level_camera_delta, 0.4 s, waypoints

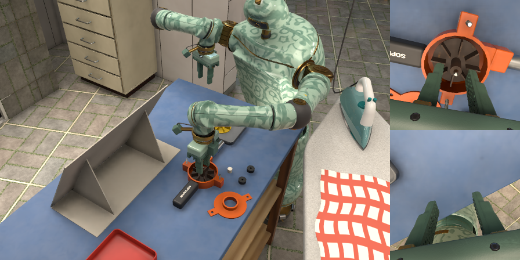R 40 809 1258, -1 100 -1, -63 0 78, 48. L 25 847 801, 0 100 -1, 54 0 84, 32. Base. Camera 1722, 0 66 76, 100 0 0

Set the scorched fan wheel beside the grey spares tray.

R500500500 L500516500500500500500 B500500500
